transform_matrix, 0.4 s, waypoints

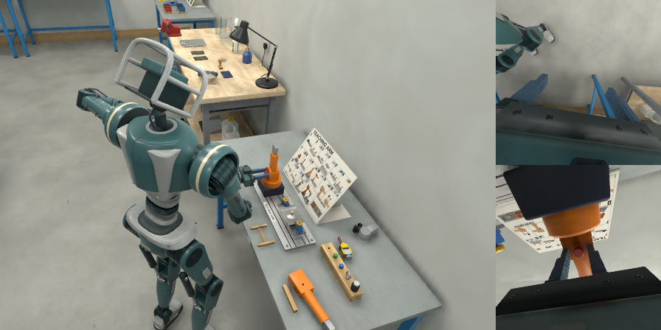R 527 -126 896, 80 -60 0, 60 80 0, 33. L 300 344 930, 0 0 -100, 71 70 0, 110. Base. Camera -594 -762 1956, 65 43 -62, 58 -81 5
right matrix: -0.001 0.597 0.802 0.527 -0.003 0.802 -0.597 -0.126 -1.000 -0.003 0.001 0.896; gripper: 0.033
left matrix: -0.704 0.710 0.005 0.300 0.710 0.704 -0.003 0.344 -0.005 0.002 -1.000 0.930; gripper: 0.110
base: 0.000 0.000 0.000

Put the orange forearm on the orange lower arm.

right matrix: 0.000 0.597 0.802 0.521 -0.004 0.802 -0.597 -0.122 -1.000 -0.003 0.002 0.896; gripper: 0.035
